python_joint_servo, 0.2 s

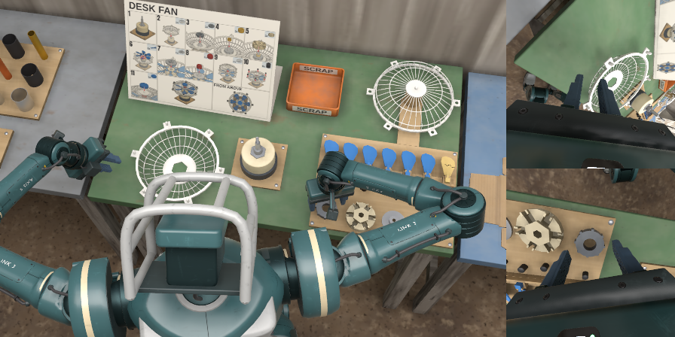R joints 103 80 -124 133 -103 73 -130, 302 -312 51, 0 0 -100, -6 100 0, 70. L joints 90 61 -105 100 -74 49 -128, 492 226 80, 19 -47 -86, 32 -80 50, 26. Torso joints 383. Base. Camera -296 -85 1574, 43 -3 -90, -15 -99 -4
right.servo_j([1.789, 1.403, -2.165, 2.319, -1.803, 1.269, -2.261])
right.gripper.move(0.070)
left.servo_j([1.563, 1.063, -1.840, 1.741, -1.294, 0.856, -2.240])
left.gripper.move(0.026)
torso.move(0.383)
base.move(0.000, 0.000, 0.000)

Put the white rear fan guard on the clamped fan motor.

left.servo_j([1.541, 1.043, -1.867, 1.847, -1.396, 0.795, -2.127])
